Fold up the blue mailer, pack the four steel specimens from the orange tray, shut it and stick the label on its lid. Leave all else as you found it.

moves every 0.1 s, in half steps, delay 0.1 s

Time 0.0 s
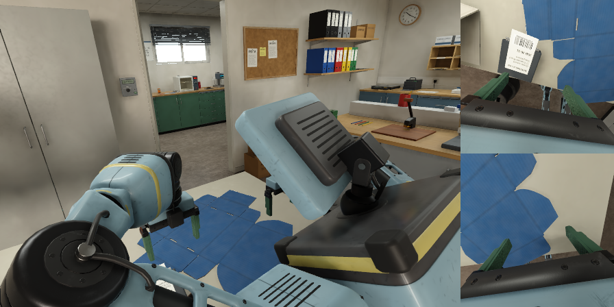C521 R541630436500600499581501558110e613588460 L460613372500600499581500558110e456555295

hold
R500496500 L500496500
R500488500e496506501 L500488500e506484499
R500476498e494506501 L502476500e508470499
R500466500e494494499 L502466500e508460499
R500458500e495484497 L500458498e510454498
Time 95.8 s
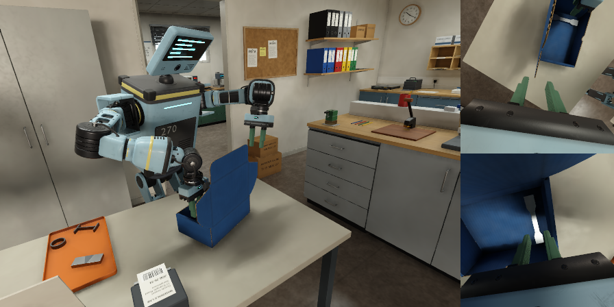C521 R462633442500600500443500418030e389555431 L523587483486597480419500559035e530546570

R383484491500474502500
R373492491502472500505
R369502492502470502500
R369510492500470502505
R371514491500470502500
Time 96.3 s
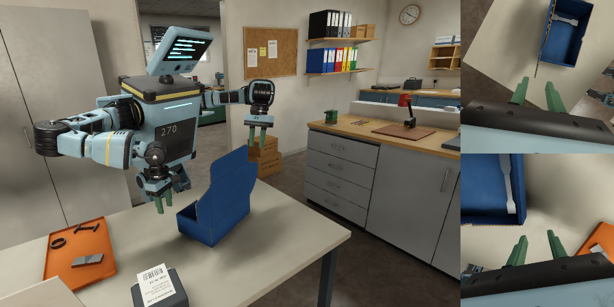C521 R431628440501600500464500407040e357553432 L523588483486597480419500559035e530546570

R371518491500470502506
R373518491500472502500
R371518491500472502505
R371520491500470502500e390510592
R371520491500470500505e404510602
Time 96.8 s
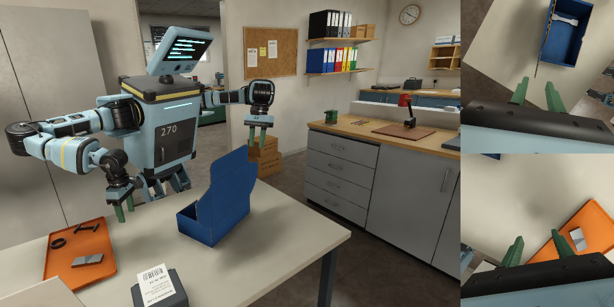C521 R396632438500600500491500400056e323556449 L523588483486597480419500559035e530546570

R373520491500470500500e418506603
R371520491500470502505e434496599
R371520491500470502500e447492594
R373518491500470502506e458486586
R373520491500472502500e468486576
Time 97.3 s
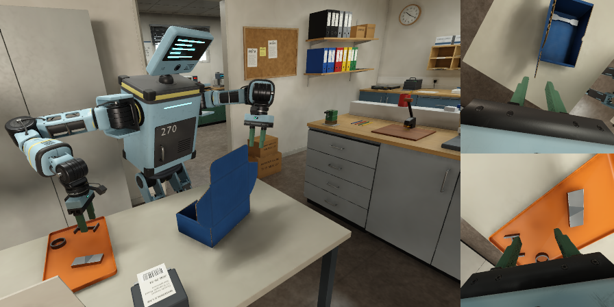C521 R361638435501600500519500402066e301557476 L523588483486597480419500559035e530546570

R381518492500474500500e477488565
R408514493500478500500
R439510496500484502500
R469506497
R492502499
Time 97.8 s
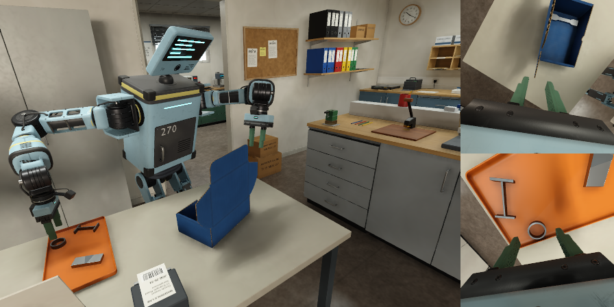C521 R333642433500600500540500408072e296554491 L523588483486597480419500559035e530546570

hold
hold
R500516500
R500534500
R500548500e504520487
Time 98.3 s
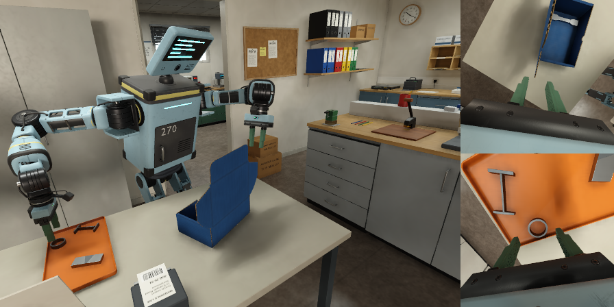C521 R332645433500600500540500408072e296554491 L523588483486597480419500559035e530546570

R500554500
R500542500
R500524500
R500510502
hold
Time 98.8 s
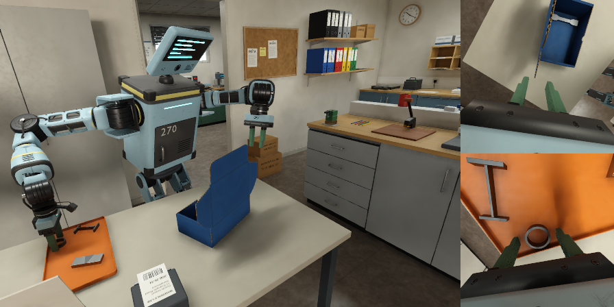C521 R332655433500600500540500408072e297557487 L523588483486597480419500559035e530546570

R500500500
R500500500500498500460
R500500500500498500460
R500500500500500500460
R500500500500500500460
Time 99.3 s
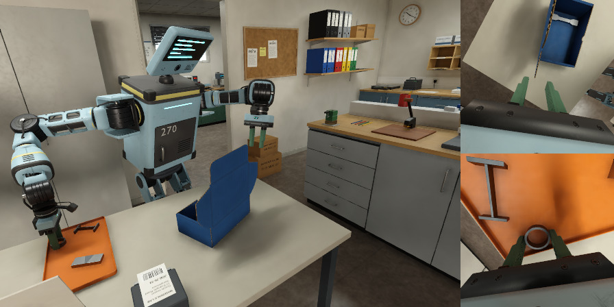C521 R332655433500600500541500409047e297557486 L523588483486597480419500559035e530546570

R500500500500500500490
R500500500500500500490
R500500500500500500490
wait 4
R500486500
R502470500500502500500
R519450503500506500500e494488515
R544440507500510500500e496492511
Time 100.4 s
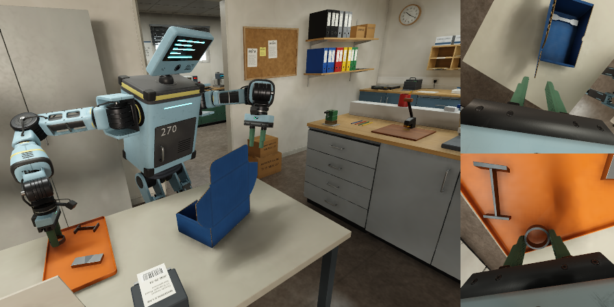C521 R333651433500600500540500408046e297556487 L523588483486597480419500559035e530546570

R579448511500516500500e504498487
R610466514500522500500e515508457
R628476515500526500500e525514433
R630480514500528498500e537516419
R633480518500528498500e549512406
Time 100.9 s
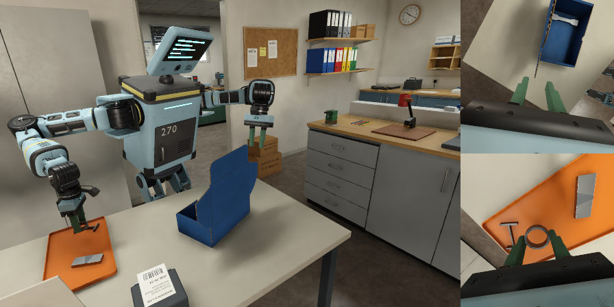C521 R359639437499600500522500402046e300557481 L523587483486597480419500559035e530546570

R633480518500528500500e563506396
R631480518500530498500e579500393
R631482518502530498500e594494395
R633480518500528498500
R633482518500528500500
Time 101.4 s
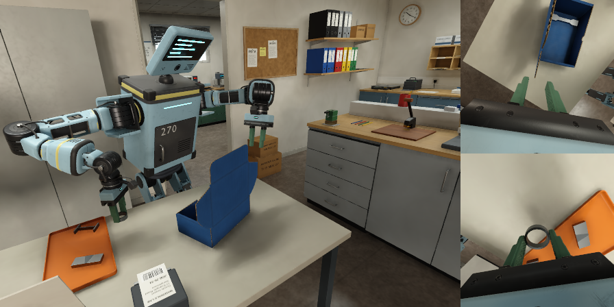C521 R395634442500600500495500400046e319557453 L523588483486597480419500559035e530546570

R633480518500530498500
R633482518500530498500e637478434
R633482518500528498500
R633484518500528498500
R633488518500528498500
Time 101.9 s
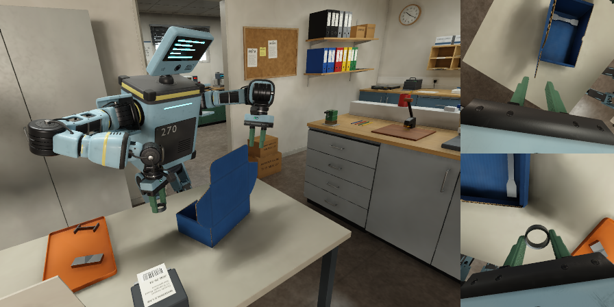C521 R431629447499600500469499405046e355552432 L523588483486597480419500559035e530546570

R631492518500528498500e637492493
R631496518500528498500e633494504
R627500517500526498500e624502513
R602522513500522498500e598514518
R572544508500516498500
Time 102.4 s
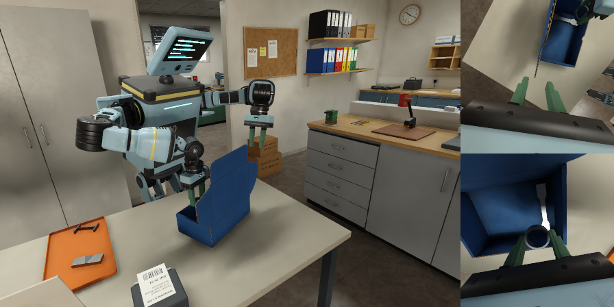C521 R463628452499600500447499415046e392551431 L523588483486597481419500559035e530546570

R535570502
R510590500
R497588496
R496572499e512534508
R498552498e509522507
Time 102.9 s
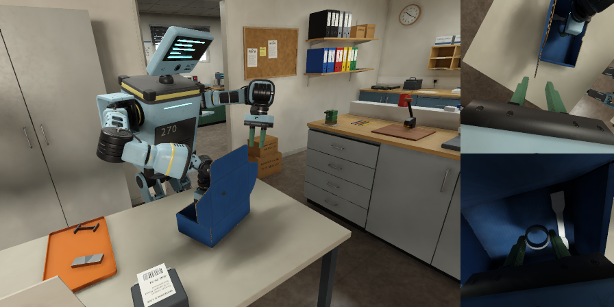C521 R473649453500600500441500419046e405562435 L523588483486597480419500559035e530546570

R500534498e507516505
R498520500
R498506498500500500514
hold
hold
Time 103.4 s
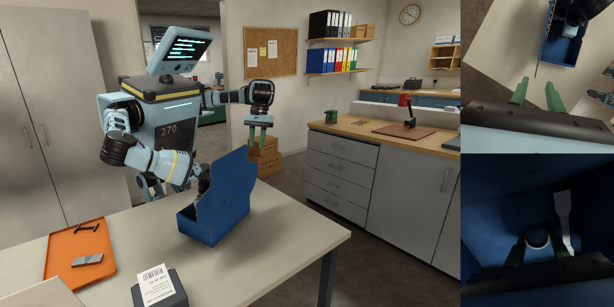C521 R473655453500600500441500419053e406566436 L523588483486597480419500559035e530546570

hold
R500500500
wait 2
R500488500
R500472500
R500440500
R496414503
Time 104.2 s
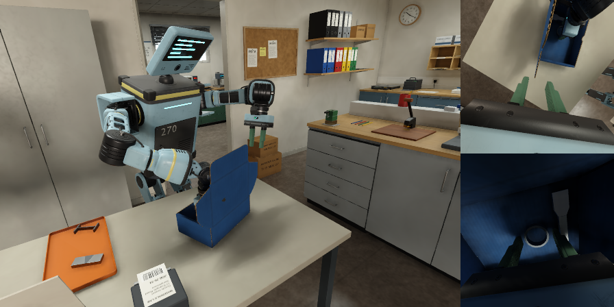C521 R473653453500600500441500419060e405564435 L523588483486597480419500559035e530546570

R486400498500498500500e471444487
R468404491500494500500e457444485
R435432475500486502500e426460480
R404466460500480502500e397480481
R386488450500474502500e380494486
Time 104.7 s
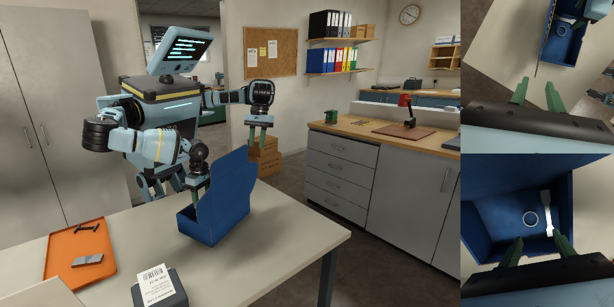C521 R465629450500600499446500416060e394552431 L523588483486597480419500559035e530546570

R380498447500472502500e371498495
R378512450502472502500e371506506
R378514448500472500500e371510518
R376520448500472502500e377514527
R378522448500472502500e384514536
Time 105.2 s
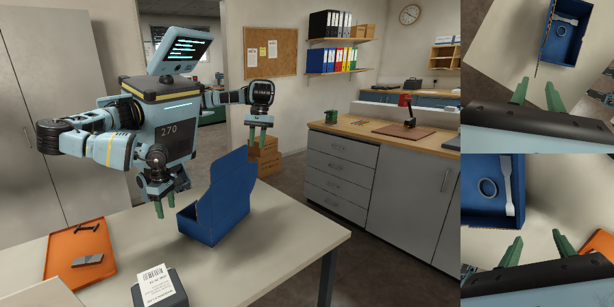C521 R433630436501600500469500405060e359552431 L523588483486597480419500559035e530546570

R377526446500472502500e394514542
R380524447500472502500
R380526447500472502500
R378528448498472502500
R382526449498472500500
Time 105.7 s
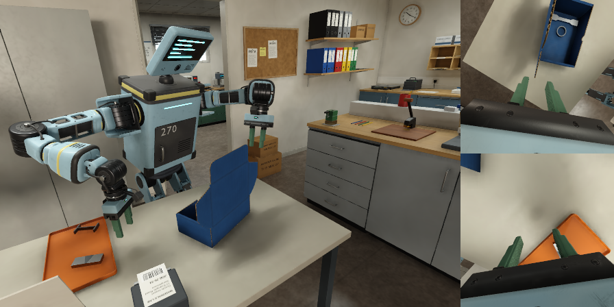C521 R400636422500600501495501400060e330556443 L523588483486597480419500559035e530546570

R386524452500474500500
R412518462500480500500
R441512476500486502500
R473506486
R491502495
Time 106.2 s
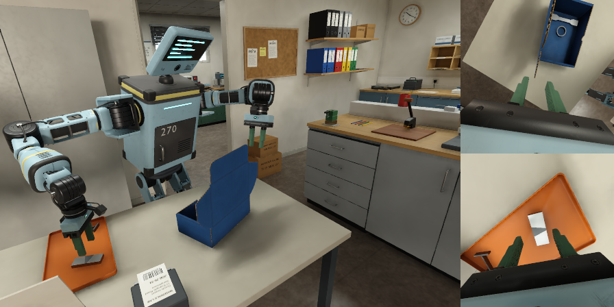C521 R374642411500600500515500401060e318557454 L523588483486597480419500559035e530546570

hold
hold
R500516500
R500534500
R500550500
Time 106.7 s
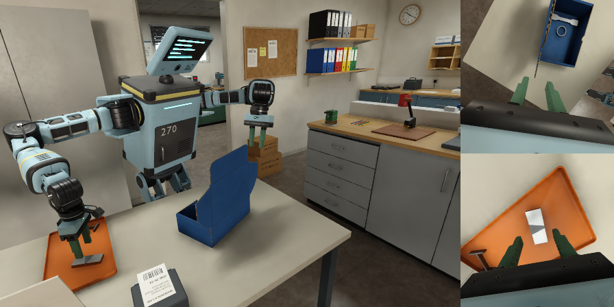C521 R373644410500600500516500401060e318557454 L523588483486597480419500559035e530546570

R502554502
R500542500
R500524500
R500510500
hold
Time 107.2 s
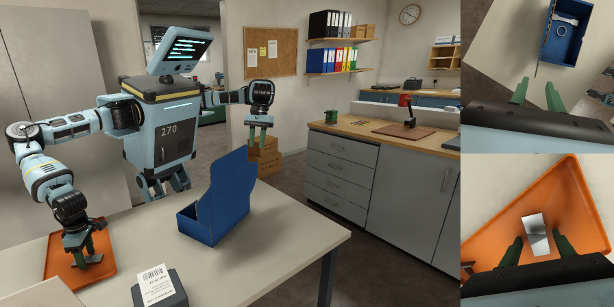C521 R373655410500600500516500401060e322557450 L523588483486597480419500559035e530546570

hold
R500500500500498500460
R500500500500498500460
R500500500500500500460
R500500500500500500460
R500500502500500500490
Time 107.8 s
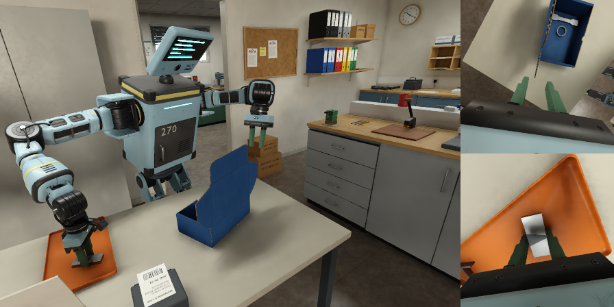C521 R373655410500600500516500401036e322557449 L523588483486597480419500559035e530546570

R500500502500500500490
R500500500500500500490
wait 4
R500488500
R502472502500502500500
R517448507500504500500
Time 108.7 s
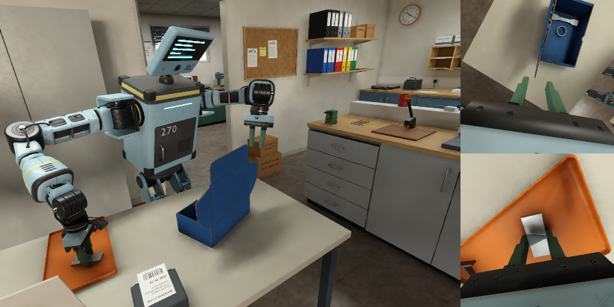C521 R373653410500600500516500401035e322557450 L523588483486597480419500559035e530546570

R538432518500508500500
R568438533500514498500
R595454547500520500500
R612464552500522500500
R615468556500524500500
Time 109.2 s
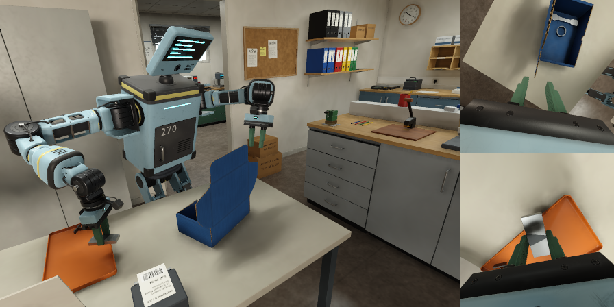C521 R390639419500600500504500400035e323556449 L523588483486597480419500559035e530546570

R615470558500524498500
R615470558500524498500e587486449
R615472558502524500500e599482451
R617470557500524500500e608486457
R616478560500524498500e612488465
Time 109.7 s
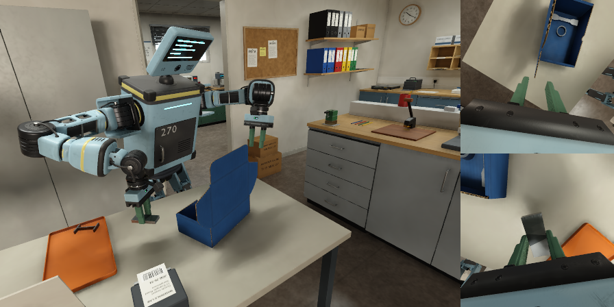C521 R418632433500600500483500401035e345554436 L523588483486597481419500559035e530546570

R618482559500524498500e623488473
R616486560502524500500e627490483
R620484559500524498500e629490494
R618494561500524498500e629498505
R616496560500524498500e626502515
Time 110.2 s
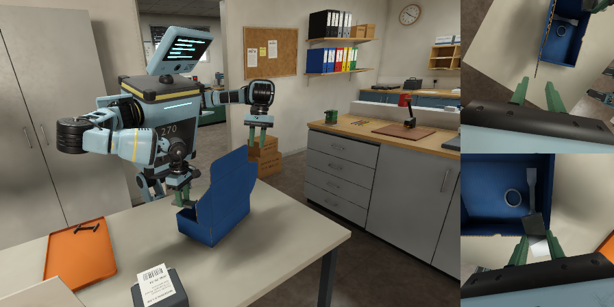C521 R453627451499600500460499409035e379551430 L523588483486597481419500559035e530546570

R614500560500524498500e622506524
R609506555500522498500e615510533
R587524544500518498500e591518533
R558548531500512498500e564530528
R527574514e536542518
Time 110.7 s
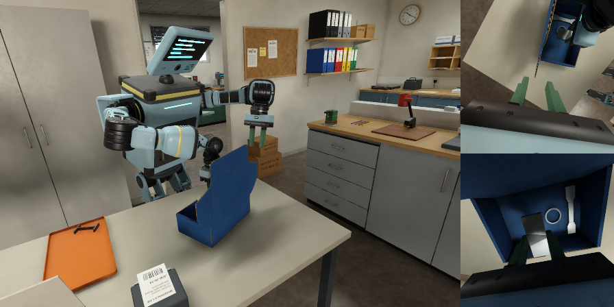C521 R480631465500600500442499418035e410554437 L523588483486597480419500559035e530546570

R506588501500502500500e516548511
R497582496e508544509
R497570496e506538509
R498548498e503526506
R498530500e503516504
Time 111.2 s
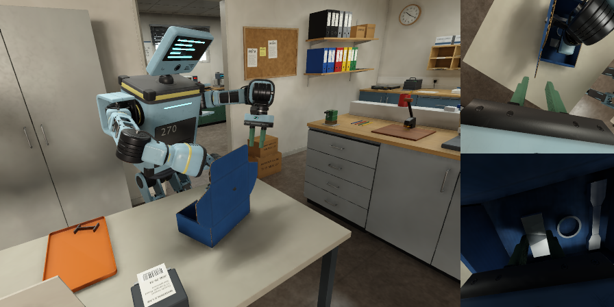C521 R482652466499600500441500420035e417566441 L523588483486597480419500559035e530546570

R498516498e500508502
R500508498500500500513
hold
hold
hold
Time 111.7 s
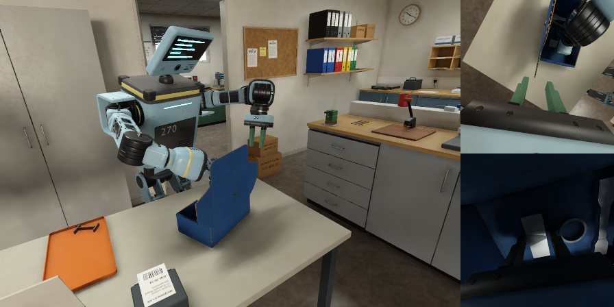C521 R482656466499600500441500420048e417568442 L523588483486597480419500559035e530546570

hold
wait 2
R500488500
R500470500
R500442502
R496416503
